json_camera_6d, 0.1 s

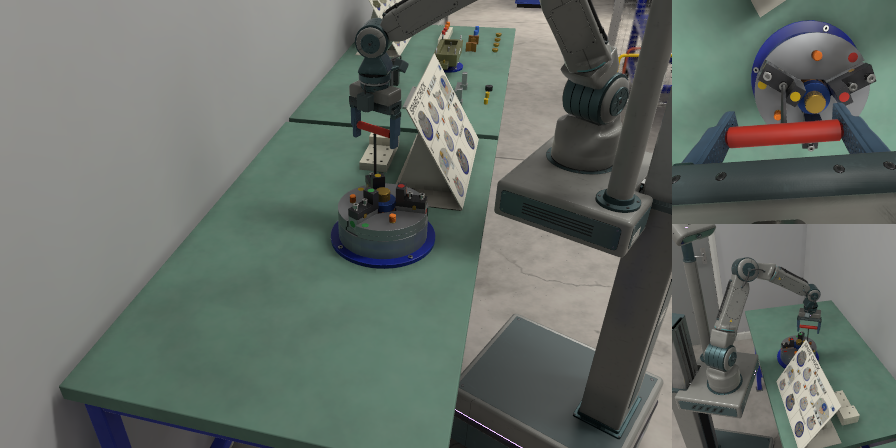R 89 -198 1391, 4 84 54, 76 33 -56, 95. Base. Camera 1679, -4 -84 -55
{"arm": {"position": [0.089, -0.198, 1.391], "rotation": [0.650, -0.436, 0.622, 0.758, 0.328, -0.563], "gripper": 0.095}, "base": [0.000, 0.000, 0.000]}

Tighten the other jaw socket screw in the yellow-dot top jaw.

{"arm": {"position": [0.088, -0.201, 1.389], "rotation": [0.783, -0.368, 0.501, 0.621, 0.412, -0.667], "gripper": 0.085}, "base": [0.000, 0.000, 0.000]}
